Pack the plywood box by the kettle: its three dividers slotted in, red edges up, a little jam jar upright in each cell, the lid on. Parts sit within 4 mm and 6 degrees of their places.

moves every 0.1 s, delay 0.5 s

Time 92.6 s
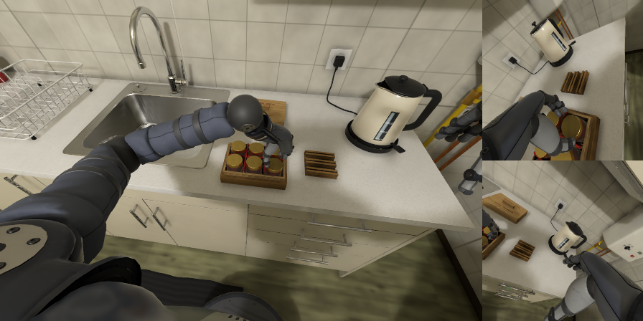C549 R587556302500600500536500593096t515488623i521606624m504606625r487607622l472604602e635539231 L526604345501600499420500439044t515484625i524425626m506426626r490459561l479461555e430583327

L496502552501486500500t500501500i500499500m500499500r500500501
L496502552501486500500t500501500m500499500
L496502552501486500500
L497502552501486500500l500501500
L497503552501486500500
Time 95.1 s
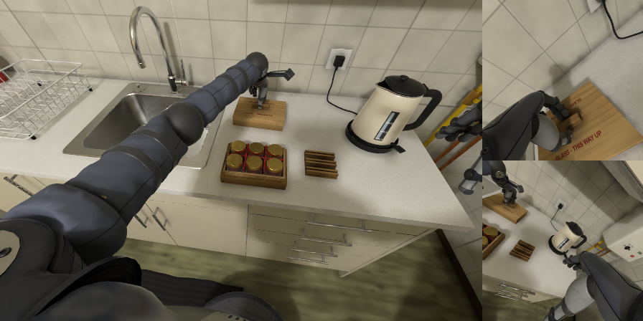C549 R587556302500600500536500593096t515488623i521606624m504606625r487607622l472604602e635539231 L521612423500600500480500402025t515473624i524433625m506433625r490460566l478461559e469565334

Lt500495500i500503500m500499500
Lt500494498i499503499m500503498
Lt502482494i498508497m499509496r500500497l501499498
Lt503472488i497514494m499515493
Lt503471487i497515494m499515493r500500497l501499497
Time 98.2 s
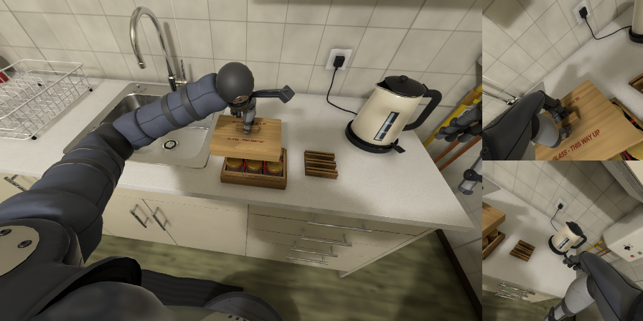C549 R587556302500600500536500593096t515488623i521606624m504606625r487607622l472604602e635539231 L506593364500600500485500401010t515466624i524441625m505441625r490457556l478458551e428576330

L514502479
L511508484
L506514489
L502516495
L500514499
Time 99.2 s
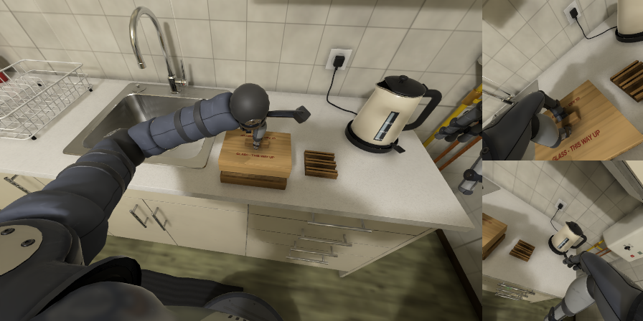C549 R587556302500600500536500593096t515488623i521606624m504606625r487607622l472604602e635539231 L513600353500600500485500401010t515466624i522441625m508441625r490457556l478458551e433581329

hold
hold
Lt501484495i500508497m499507497
Lt501500500i500501500m500501500
Lt500501500i500498500m500499500
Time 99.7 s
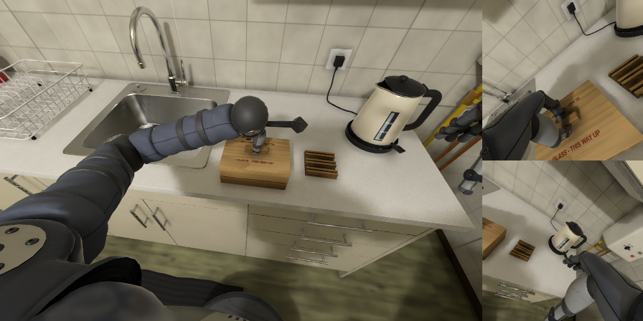C549 R587556302500600500536500593096t515488623i521606624m504606625r487607622l472604602e635539231 L513605354500600500485500401010t515466624i522441625m508441625r490457556l478458551e432583328

Lt500502500i499497500m500497500
Lt500503500i499496500m500496500
Lt500507500i500493500m500492500r500501502l500501501
Lt500510500i501492500m499492500r500503503l501502505
Lr500502506l501501504
Lt500507500i502495500m499497500r500501504l501502504
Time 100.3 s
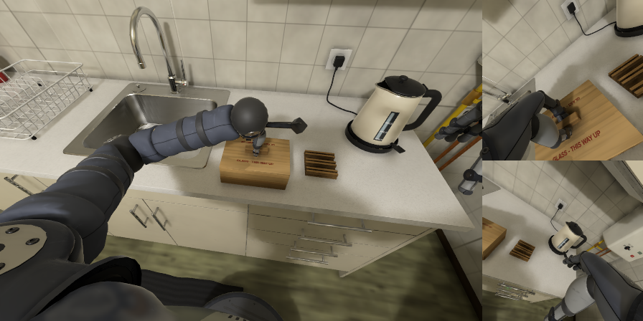C549 R587556302500600500536500593096t515488623i521606624m504606625r487607622l472604602e635539231 L513605354500600500485500401014t515469625i523440626m508440626r490457556l478458551e432583328

L500501500m499498500r500500503l500501504
L500496500r500500502l500501504
L500486500t500501500r500500502l500499503
L500472499t500495500i500502500m500502500r500500503l501500501e504484508
L500461497t501488498i499505499m500505499r500499501l501499499e502467514
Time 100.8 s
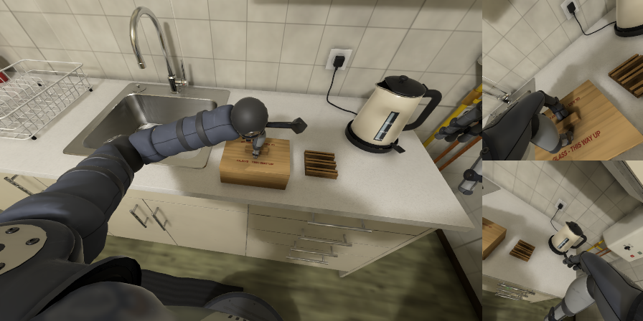C549 R587556302500600500536500593096t515488623i521606624m504606625r487607622l472604602e635539231 L513605354500600500485500401031t515477624i523431625m507431625r490460561l478460555e432583328

L499457494t500493499i499501500m500501499e500456515
L498457489t500513502i500485503m501484502l500500499e499454513
L498464487t499534501i500472502m500468502r500500501l500501501e499460509
L498474488500500501500t500534500i500471499m500466500e499469506
L499484493t500525497i500480497m500478498r500500502e499480503
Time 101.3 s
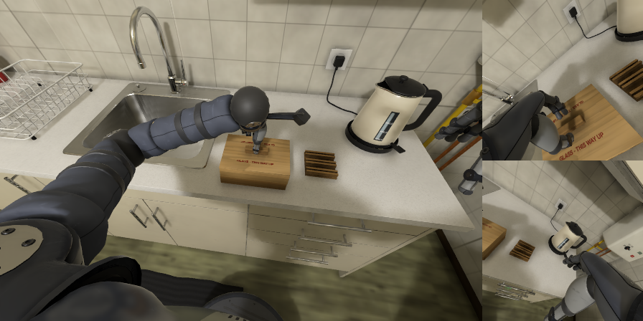C549 R587556302500600500536500593096t515488623i521606624m504606625r487607622l472604602e635539231 L513597353500600500485500401032t515477624i524430625m506431625r490460565l479461559e433580329

L500493497i500489497
hold
hold
hold
hold
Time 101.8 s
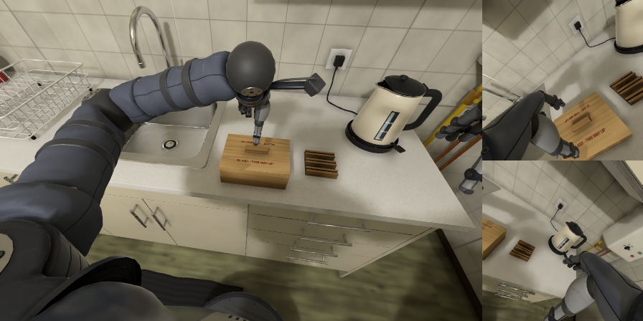C549 R587556302500600500536500593096t515488623i521606624m504606625r487607622l472604602e635539231 L512578348500600500485500401095t515508624i524399626m506397626r491459565l479461559e433557336

hold
hold
hold
hold
hold
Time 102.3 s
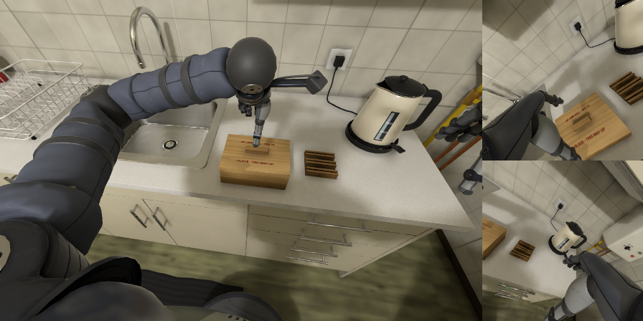C549 R587556302500600500536500593096t515488623i521606624m504606625r487607622l472604602e635539231 L512578347500600500485500401096t515512623i524397625m506394625r490459566l479461559e433557336

hold
hold
hold
hold
hold
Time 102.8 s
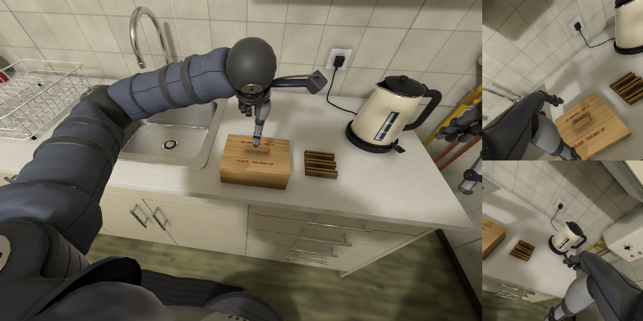C549 R587556302500600500536500593096t515488623i521606624m504606625r487607622l472604602e635539231 L512578347500600500485500401096t515512623i524397625m506394625r490459566l479461559e433557336

done
